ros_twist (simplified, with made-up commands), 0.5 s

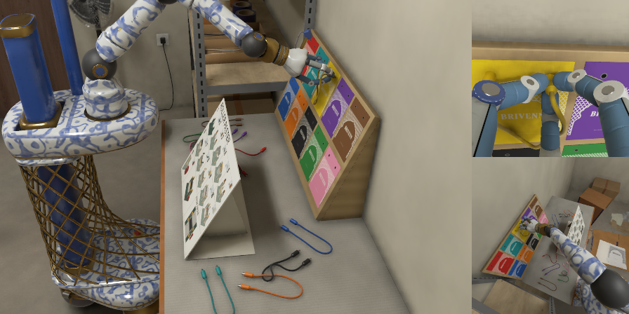R 775 -194 333, 91 -11 -39, -26 -89 -36, 6, tips 0 -11 145, 10 5 146, -10 5 146. Base. Camera 328 -1496 963, 10 81 -57, 99 -12 -1

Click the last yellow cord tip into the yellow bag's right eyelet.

twist: {linear: {x: 0.014, y: 0.000, z: -0.005}, angular: {x: 0.00, y: 0.00, z: 0.00}}
gripper: {position: 0.000}
thumb: {thumb_x: 0.000, thumb_y: 0.000, thumb_z: 0.000}
index: {index_x: 0.000, index_y: 0.000, index_z: 0.000}
middle: {middle_x: 0.000, middle_y: 0.000, middle_z: 0.000}
cmd_vel: {linear: {x: 0.000, y: 0.000}, angular: {z: 0.000}}
